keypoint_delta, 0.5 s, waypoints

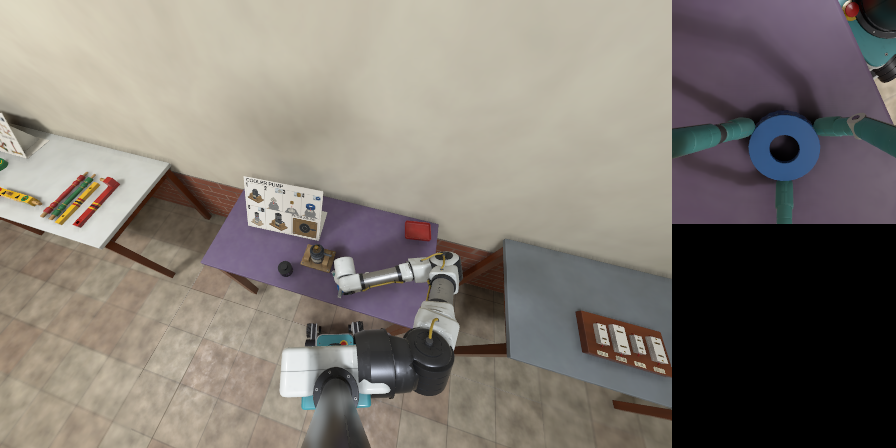R 31 1202 299, 0 100 0, -97 0 -24, 56, tips 0 -34 199, 30 18 199, -30 18 199. Base. Camera 1216, 0 88 48, 100 0 0

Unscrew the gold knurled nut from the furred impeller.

R500500500516500504483500495t500491500i507504500m493504500 B500500500
